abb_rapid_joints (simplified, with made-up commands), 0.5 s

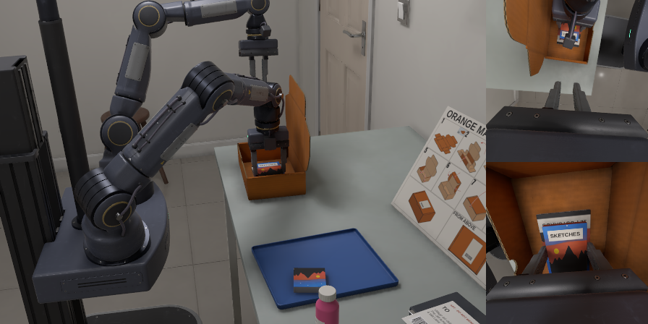R joints -28 58 18 72 -33 70 -33, 477 108 30, 0 0 -100, 100 -1 0, 70. L joints 7 21 8 65 -11 97 -87, 482 285 240, -4 -21 -98, -100 -5 6, 22. Torso joints 347. Base. Camera 273 -1359 733, 8 91 -42, 99 -11 -6
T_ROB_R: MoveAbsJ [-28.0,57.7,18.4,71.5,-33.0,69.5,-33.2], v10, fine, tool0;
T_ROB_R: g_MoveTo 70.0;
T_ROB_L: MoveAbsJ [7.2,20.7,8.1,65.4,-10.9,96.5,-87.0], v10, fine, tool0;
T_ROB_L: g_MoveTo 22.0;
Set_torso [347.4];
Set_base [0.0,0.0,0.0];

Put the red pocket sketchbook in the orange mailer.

T_ROB_R: MoveAbsJ [-28.0,57.7,18.4,71.5,-33.0,69.6,-33.3], v10, fine, tool0;
T_ROB_R: g_MoveTo 102.0;
Set_base [0.0,0.2,0.0];
